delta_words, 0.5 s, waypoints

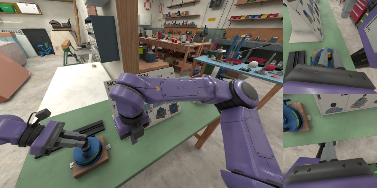R -30 335 184, -1 100 1, 86 1 52, 0. L -232 359 190, 80 58 17, 21 1 -98, 17. Base. Camera 494, 0 58 81, 100 0 0

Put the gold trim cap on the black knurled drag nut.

R right 0 tipnear 1 open 5 L left 1 down 1 near 1 tipaway 0 open 15 B500500500
